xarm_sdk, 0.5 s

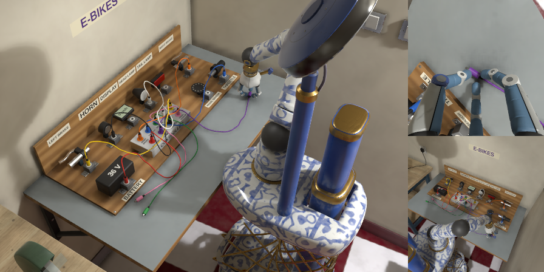R 347 -349 30, 9 -25 -96, -32 91 -27, 21, tips 0 -18 147, 16 10 147, -16 9 146. Base. Camera -342 1078 1387, 38 -58 -72, -84 -54 -1
arm.set_servo_cartesian([346.7, -349.2, 29.6, -164.5, 0.0, -160.4])
arm.set_gripper_position(124)
arm.move_thumb(0.0, -18.2, 146.7)
arm.move_index(15.9, 9.7, 146.6)
arm.move_middle(-15.7, 9.4, 146.4)
base.move(0.0, 0.0, 0.0)

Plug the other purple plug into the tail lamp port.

arm.set_servo_cartesian([348.6, -354.3, 18.0, -164.4, 0.0, -160.4])
arm.set_gripper_position(127)
arm.move_index(15.8, 9.7, 146.6)
arm.move_middle(-16.0, 9.1, 146.4)
